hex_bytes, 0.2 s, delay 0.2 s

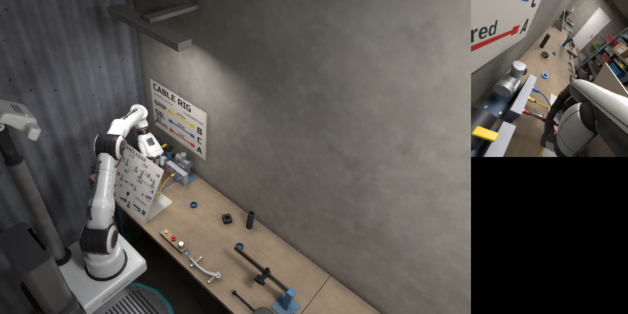R -324 1333 1347, -5 100 0, 62 3 -79, 0, tips 24 54 154, 26 80 156, 9 64 89, -14 61 80, -31 59 73. Base. Camera 1439, 5 68 74, 100 -8 0

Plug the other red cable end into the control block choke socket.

7F775690983D849808FFF800800800800800800800800800800800800800800800800800800
